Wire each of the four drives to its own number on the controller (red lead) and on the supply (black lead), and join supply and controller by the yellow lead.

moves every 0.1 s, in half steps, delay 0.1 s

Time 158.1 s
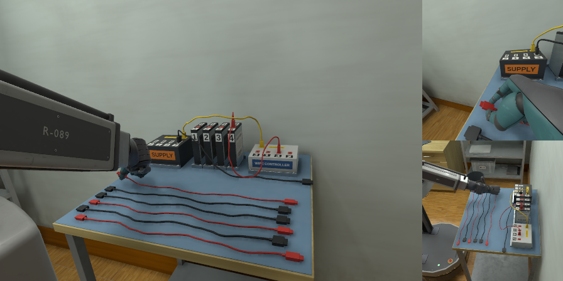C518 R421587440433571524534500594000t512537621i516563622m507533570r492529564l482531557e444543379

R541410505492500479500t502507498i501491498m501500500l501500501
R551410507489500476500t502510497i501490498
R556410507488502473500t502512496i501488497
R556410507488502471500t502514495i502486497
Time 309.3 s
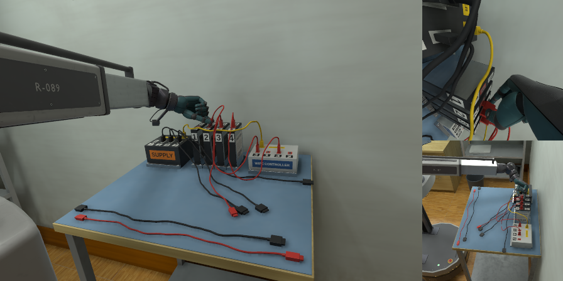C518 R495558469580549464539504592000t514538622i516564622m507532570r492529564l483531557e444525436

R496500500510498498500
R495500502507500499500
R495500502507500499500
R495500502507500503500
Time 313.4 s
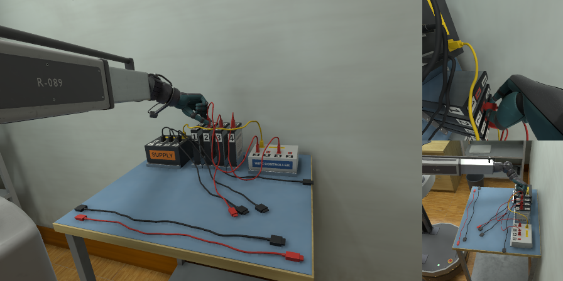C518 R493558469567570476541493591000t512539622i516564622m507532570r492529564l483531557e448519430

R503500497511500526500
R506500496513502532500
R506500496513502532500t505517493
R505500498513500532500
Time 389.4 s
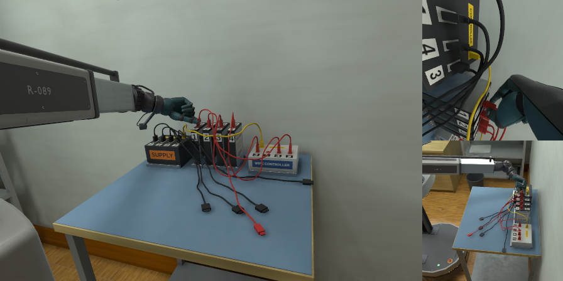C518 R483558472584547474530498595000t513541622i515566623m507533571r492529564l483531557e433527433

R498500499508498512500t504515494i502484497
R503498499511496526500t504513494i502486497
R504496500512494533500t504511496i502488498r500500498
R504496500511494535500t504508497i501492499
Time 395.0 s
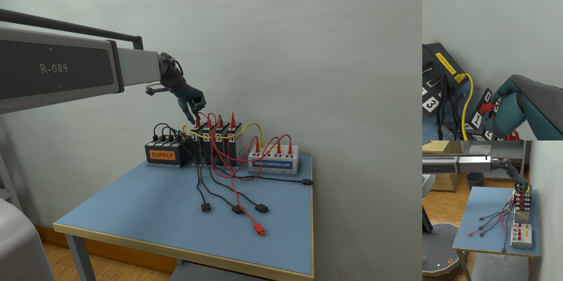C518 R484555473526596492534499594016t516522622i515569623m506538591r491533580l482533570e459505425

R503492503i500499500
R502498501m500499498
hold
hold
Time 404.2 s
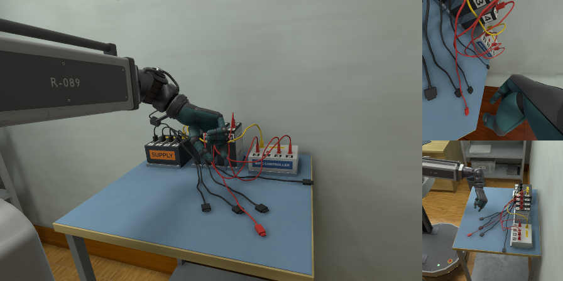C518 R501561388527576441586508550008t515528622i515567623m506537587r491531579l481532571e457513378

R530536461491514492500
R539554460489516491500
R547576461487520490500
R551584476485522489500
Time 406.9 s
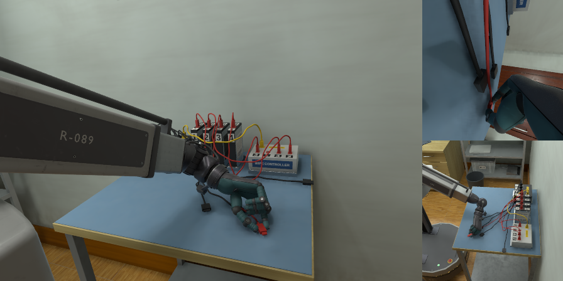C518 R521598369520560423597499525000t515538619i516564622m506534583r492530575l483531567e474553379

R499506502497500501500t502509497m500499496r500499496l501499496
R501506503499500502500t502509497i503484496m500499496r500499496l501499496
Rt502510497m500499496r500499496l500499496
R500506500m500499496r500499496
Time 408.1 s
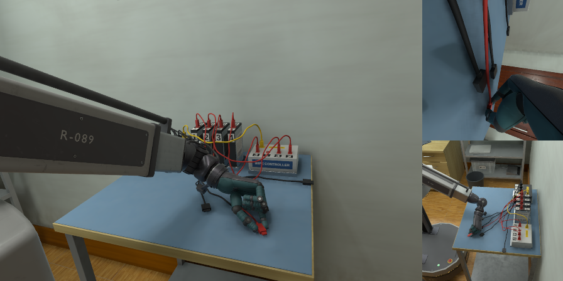C518 R521597369520560423597500525000t514537621i516562622m507532571r492528565l483531557e474553379

R504432517509490504500t502509497i501492498m500500499r500501498
R509430530516482509500t501507498i500494499
R512438538521478511500t502508498i501493499m501500500l501500501
R513448540524476510500t502510497i501490498
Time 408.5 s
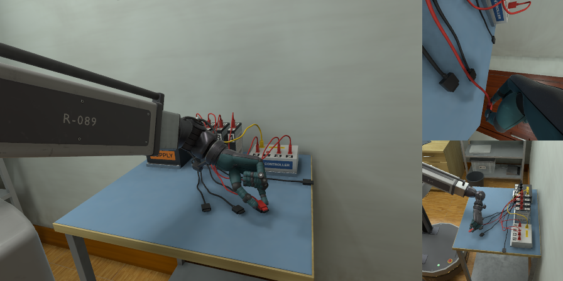C518 R522583374524568431594502534000t514536621i516563622m507532570r492529564l483531556e474539377

R512452542524476510500t502512496i502488497
R512452542525476513500t502514495i502487497l500500501
R515452541525474513500t502516494i502485496m499500500
R515454541526474511500t502517493i502483495
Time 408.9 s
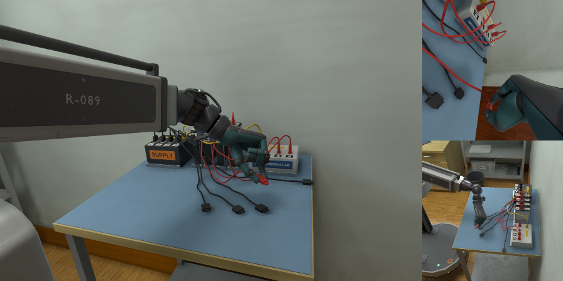C518 R525572384528582449586502551000t515537621i516562622m508532570r492529564l483531556e476524372

R514454543526476511500
R515454546524476510500
R518458554525474513500
R521462563524474515500
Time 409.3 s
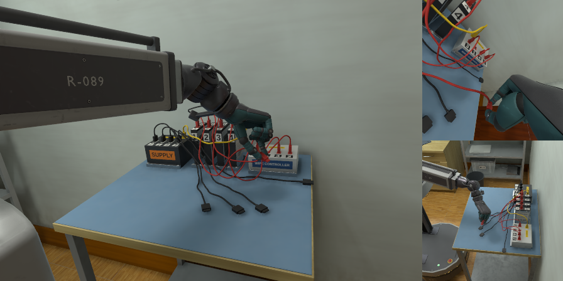C518 R528561396527592473573498568000t514537621i516562622m507532570r492529564l483531556e483511368

R523468577524476515500
R527476590522478516500
R528482597520480515500
R528488601517482516500
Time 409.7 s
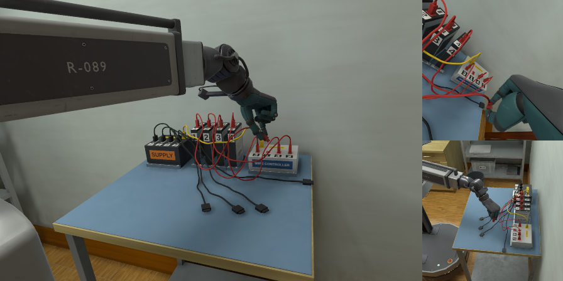C518 R533555415520598492561494579000t514537621i516562622m507532570r492529564l483531556e494505375

R528490601517484516500
R528494601517484516500
R528502601516482518500
R527514594515482522500
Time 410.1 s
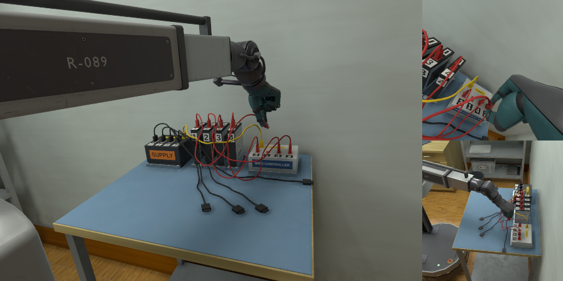C518 R538553435509599504553492585000t514537621i516562622m507532570r492529564l483531556e504504386

R523540573512482527500
R520566545511484531500
R516580524506486531500
R511584511504486530500
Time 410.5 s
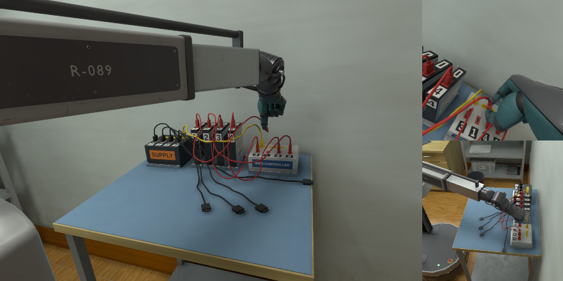C518 R542563449488599512543494590000t514537621i516562622m507532570r492529564l483531556e521511397

R509568504502490525500t504517492
R506544502502494516500
R504522502t503515494i502486497
R500508500498498504500t501509497i501492498l501500500
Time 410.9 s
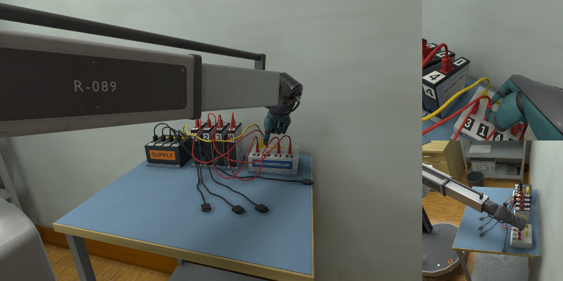C518 R543575450472595513537499593000t515537621i516563622m507532570r492529564l483531556e533525399

R500502500499500502500t501507498i501493499l501500501
Rm500500501
hold
R499500502
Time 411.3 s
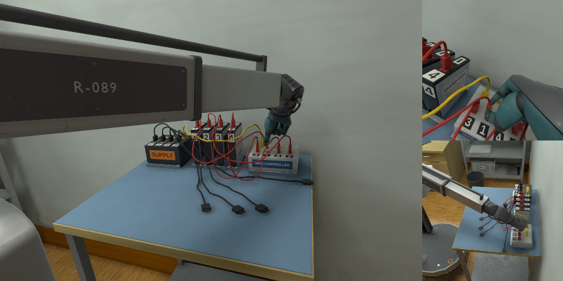C518 R543576450472595512537499593000t515536621i516563622m507532571r492529564l483531556e533525399

hold
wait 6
R503502499493500501500
R506504496488502503500
R508506497487504505500
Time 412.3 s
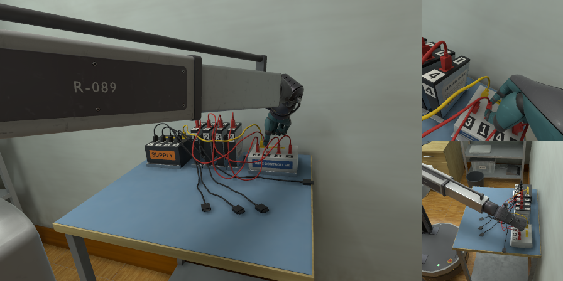C518 R543576450471595510537501593000t515536621i516563622m507532571r492529564l483531556e533525400

R508506497487502505500
R504506500
R499506502497500501500t501508498i501491498r499500500l501500502
R493506506
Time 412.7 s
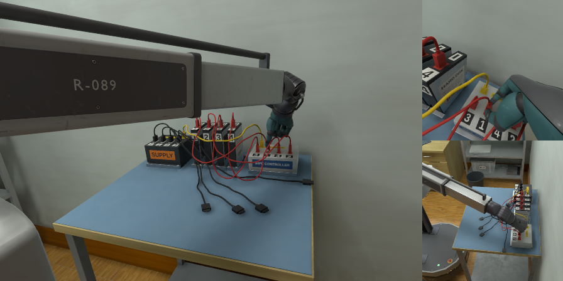C518 R544577449468595503538510592000t515536621i516563622m507532571r492529564l483531556e536524403

R491506507
R491508505
R492508503
R500504500503500499500
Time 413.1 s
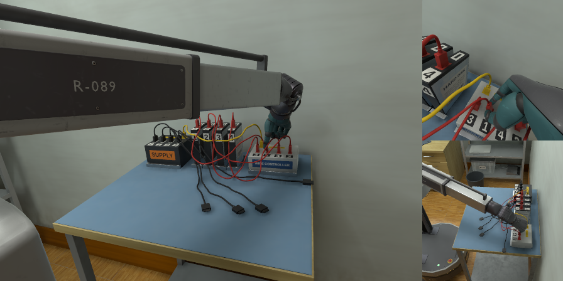C518 R542579450468595503539510592000t514536622i516562622m507532571r492529565l483531557e534525404

R509502495506500496500t502509497l500500501
R512502492506500492500t502511496i502489498r500500498
R511502494502500486500t502513495i502487497m500500499l501500500
R506502496498500484500t502515494i502485496
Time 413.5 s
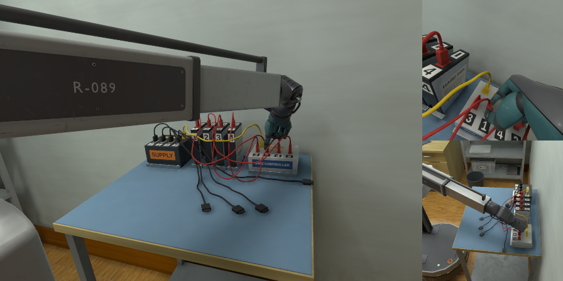C518 R544579449471596506539506592000t515536622i516562622m507532571r492529565l482531557e533526402

R500502500497500486500t502518493i502483495
R500502500498500490500t502519492i503481494
hold
hold
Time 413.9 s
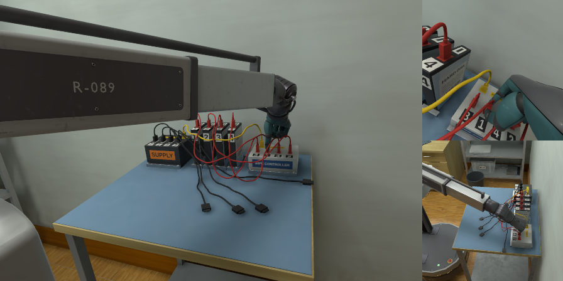C518 R544579449481598505539503592000t515536622i516561622m507533570r492529564l483531557e530525401

hold
hold
hold
R501506503497500501500t503524489i504477492m500500501
R503508503495500502500t506537478i507462481m500500502r499501500l501500502
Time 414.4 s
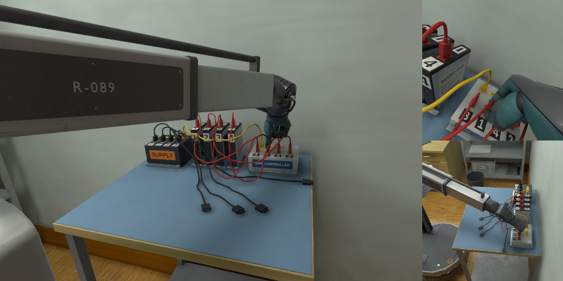C518 R545579449482598505539503592000t515536622i516561622m507533570r492529564l483531557e530525401

R504512502t508546467i511453470m500500501r499501499
R502518501i511452470l501500501
R502520501m500500499r500500498
R502522501
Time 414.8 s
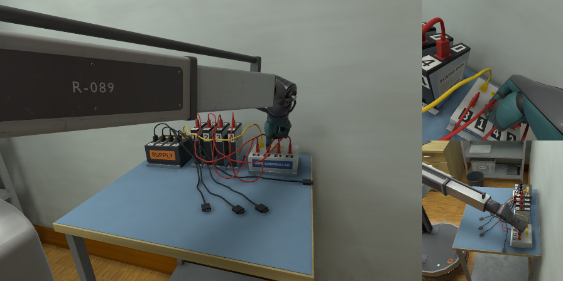C518 R545580449481598503539505592000t515540620i516564622m507533571r492529564l483531557e530526403

R502524501i511449469
R501524503500500500500
R501524503
hold
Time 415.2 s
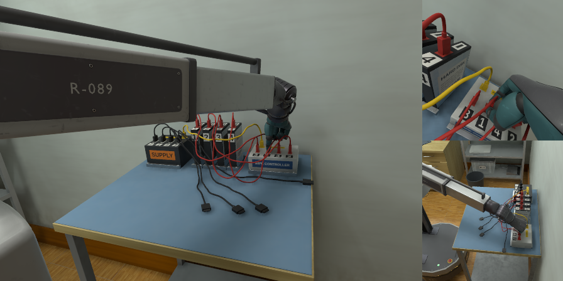C518 R545581449481598503539504592000t515541620i516564623m507533571r492529563l483530557e530527402

hold
R503516503t508540471m500500499l500500501
R503508503497500503500t506530482i508459481m500500503r499500503l500500502
Rt502507496i502483495m500499507r499501506l500501508
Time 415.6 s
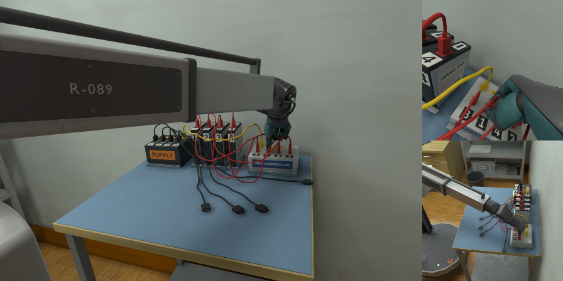C518 R545581449481598503539505592000t515541620i516564623m507533570r492529563l482530557e530527403

R501508503t500489502i499502500m500503514r499502513l501500510
R502502501t500487502i499505501r499502512l500502511
R500496500498500499500t500487502i499506501m499503508r499502510
R499492502498500495500t500493501r499503509
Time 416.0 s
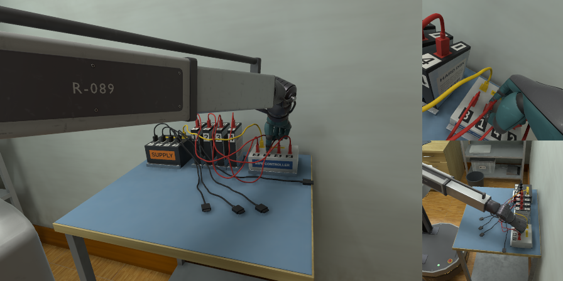C518 R545580449481598502539506592005t515530622i515566623m507535583r492530573l482531567e530525403

R498488504496498489500t500499500i500501500m499502504l501501502
R496484505495496481500r500502506l501501502
R491484505494494473500i500499500
R491484505494494469500m501500500r500499499
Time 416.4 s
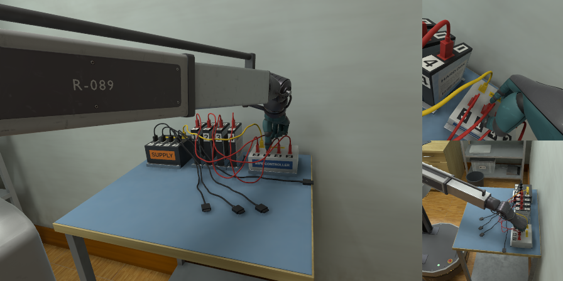C518 R545578449490599499539505592011t515526622i515569623m506536587r491532581l482532570e526523404

R492484503494496469500m500500499r500499497
R493488501496496474500r500499496
R495492502497496481500
R499496502498498490500
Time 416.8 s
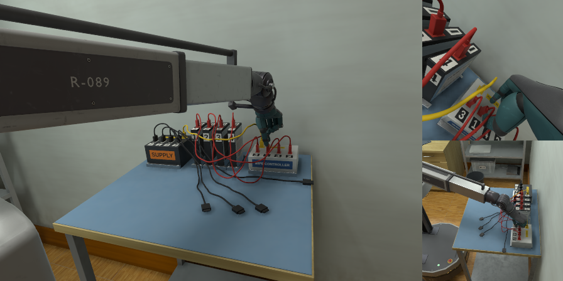C518 R544574450512599495536500593010t515527622i515568623m506537587r491532580l482533571e516520405

R499498502498500495500
hold
hold
hold
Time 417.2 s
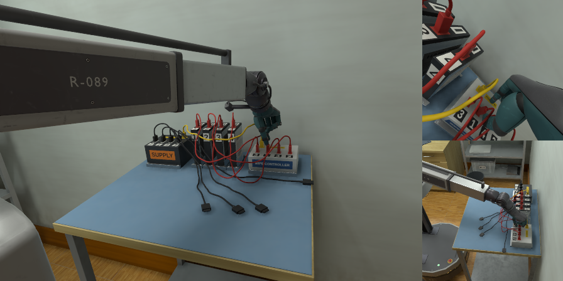C518 R543573450517598494535500594010t515527622i515568623m506537587r491532579l482533570e514520406

R518470494500502500500t500497500i500503500
R533438484498504499500
R520426463495504496500
R501426442494506493500
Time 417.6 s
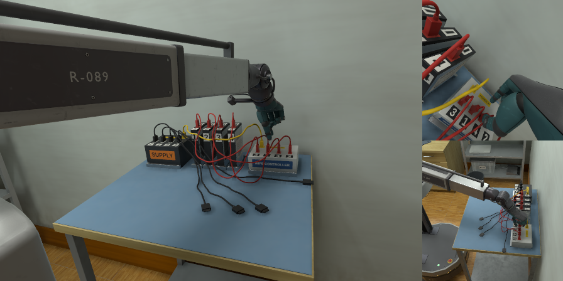C518 R548565447518598493537500593014t515524622i515570623m506537587r491532579l482533570e516511403

R480434424494508493500
R466446416494508493500
R459452413494508493500
R455454413492508492500
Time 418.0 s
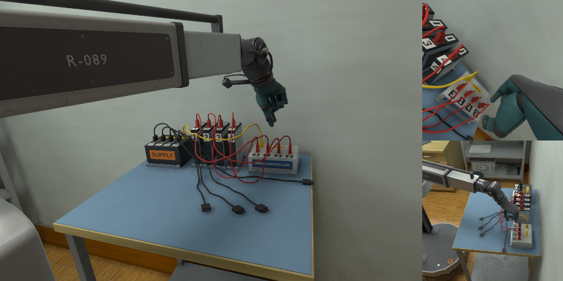C518 R544552432522597489541501591015t515524622i515570623m506537587r491532579l482533570e509502392

R448468413489510491500
R445482415486516487500
R438506426484520482500
R434528437481524479500
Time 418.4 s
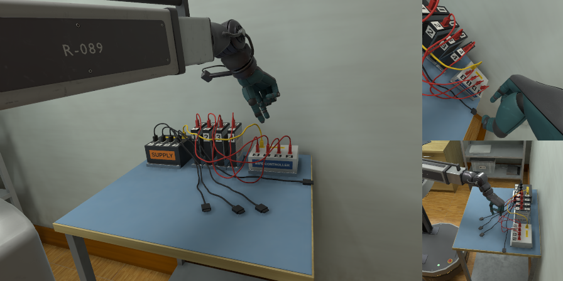C518 R533544413528594480549504587015t515524622i515570623m506537587r491532579l482533570e493496377

R437546449479524478500
R437554458479524478500
R441560466479526478500
R446568473479526478500
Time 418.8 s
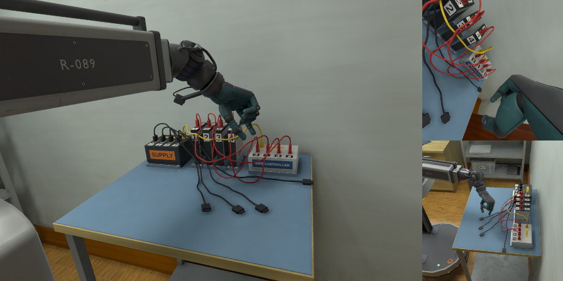C518 R519552399538584462564505576015t515524622i515570623m506537587r491532579l482533570e473505373

R452584484479526478500
R459596495481524479500
R470604509484522482500
R481604518485518485500
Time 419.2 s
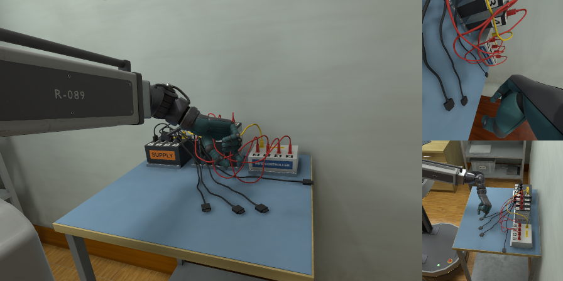C518 R509569394542570443578503562015t515524622i515570623m506537587r491532579l482533570e460524381

R490584519488514488500
R494560515492510492500
R497532507
hold
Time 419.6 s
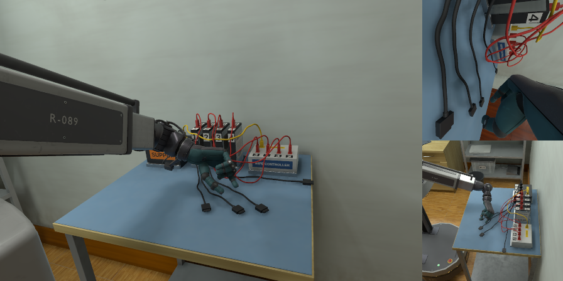C518 R505588397542560432585499552015t515524622i515570623m506537587r491532579l482533570e456546393

hold
R502500501
hold
hold
R512514488
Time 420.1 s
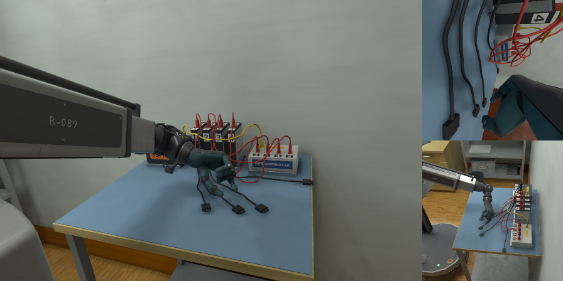C518 R505589397542561432585500552015t515524622i515570623m506537587r491532579l482533570e456546393

R520528474500498500500
R520534474
R517532481500498500500
R509528489
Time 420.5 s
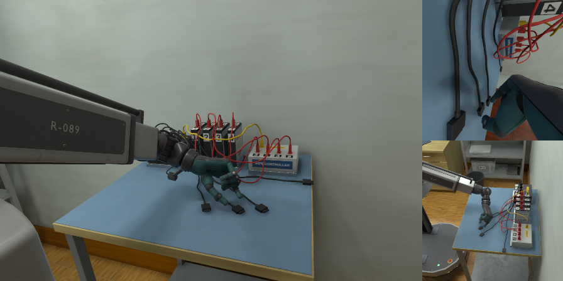C518 R508594393542561433585500553015t515524622i515570623m506537587r491532579l482533570e458550389

R503524497
R502514501
hold
hold
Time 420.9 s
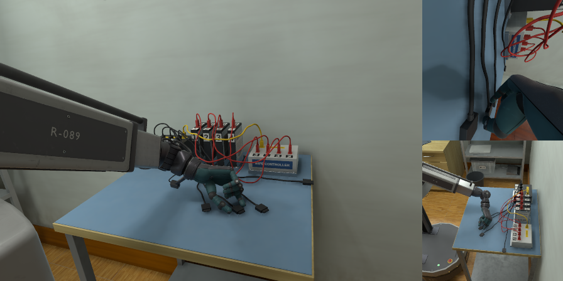C518 R509598392543560433584500554015t513524622i515570623m506537587r491532579l482533570e459553388

Rt502504500i500497500
R502506501501500503500t502506500i500495500
R502506501499500502500
R502506501498500499500t503505500i501493499
Rt503505500i501493499
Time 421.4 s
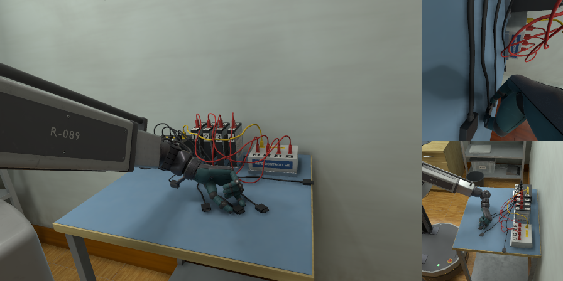C518 R509598392543560433584500553010t512527622i515569623m506537587r491532579l482533570e459554388

R500506500501500503500
Rt503505500i501495500
Rt503506500i501496500
Ri501495500
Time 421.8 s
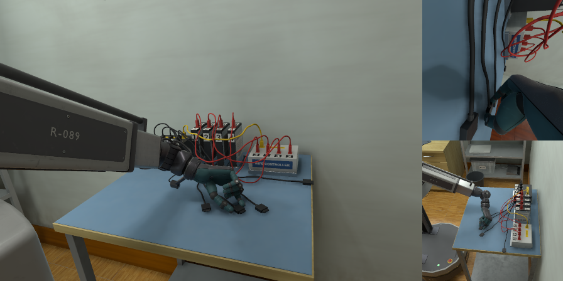C518 R509598392543560433584500554007t512530622i515569623m506537587r491532579l482533570e459554388

Rt503506499i501494499
R502506501t503502499i500498500
R503504499t504509497i502490499m500499498r500499498l500500499
R503502499t504516494i503482496m501498496r500499496l501499496
